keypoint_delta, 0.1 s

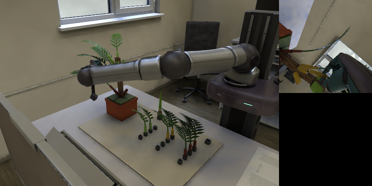R -159 376 1018, 65 9 75, -75 16 64, 1, tips 16 35 124, 16 58 125, 6 45 63, -10 43 56, -22 42 50. Base. Camera 673, 0 45 89, 100 1 0

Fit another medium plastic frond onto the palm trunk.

R503495502495510503501509497t502510497i502490497m500500500r500500500l501499501 B500500500
